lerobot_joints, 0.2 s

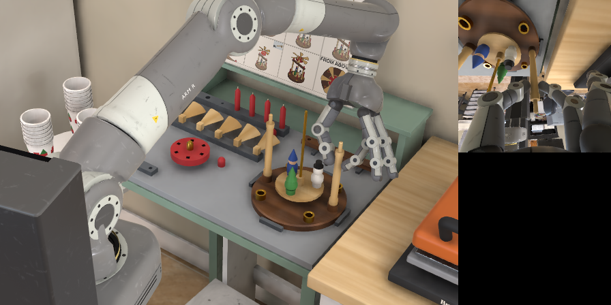R joints 14 63 -24 52 -30 116 34, 596 -288 169, -49 3 -87, -21 -97 8, 15, tips 0 -21 176, 30 106 171, 0 17 178, -30 95 177. Torso joints 791. Camera -658 -502 1095, 76 28 -59, 35 -94 2
{"j1.pos": 13.6, "j2.pos": 63.4, "j3.pos": -23.6, "j4.pos": 52.3, "j5.pos": -29.8, "j6.pos": 115.5, "j7.pos": 33.7, "grip.pos": 10, "thumb_x.pos": 0.0, "thumb_y.pos": -21.0, "thumb_z.pos": 175.6, "index_x.pos": 30.3, "index_y.pos": 106.0, "index_z.pos": 171.3, "middle_x.pos": 0.0, "middle_y.pos": 17.1, "middle_z.pos": 178.2, "ring_x.pos": -30.3, "ring_y.pos": 94.6, "ring_z.pos": 176.6, "t1.pos": 791.0}

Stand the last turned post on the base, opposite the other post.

{"j1.pos": 13.6, "j2.pos": 62.8, "j3.pos": -23.7, "j4.pos": 52.6, "j5.pos": -30.2, "j6.pos": 116.0, "j7.pos": 33.3, "grip.pos": 15, "thumb_x.pos": 0.0, "thumb_y.pos": -26.0, "thumb_z.pos": 175.6, "index_x.pos": 30.3, "index_y.pos": 105.7, "index_z.pos": 172.6, "middle_x.pos": 0.0, "middle_y.pos": 21.1, "middle_z.pos": 178.2, "ring_x.pos": -30.3, "ring_y.pos": 94.3, "ring_z.pos": 176.7, "t1.pos": 791.0}
